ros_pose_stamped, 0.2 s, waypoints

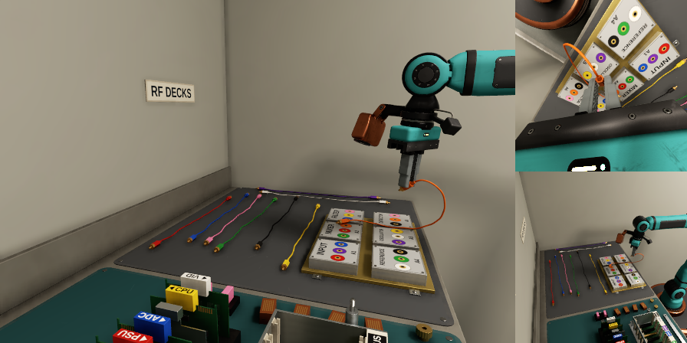R 464 -39 178, 7 -4 -100, 62 79 1, 12. Base. Camera 520 740 342, 35 -92 -19, -93 -35 -1
pose: {position: {x: 0.4643, y: -0.0387, z: 0.1780}, orientation: {x: 0.325, y: 0.945, z: -0.009, w: 0.042}}
gripper: {position: 0.0124}
base: {forward: 0.0000, left: 0.0000, turn_left: 0.000}

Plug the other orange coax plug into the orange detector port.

pose: {position: {x: 0.4614, y: -0.0585, z: 0.1780}, orientation: {x: 0.461, y: 0.887, z: -0.006, w: 0.013}}
gripper: {position: 0.0000}
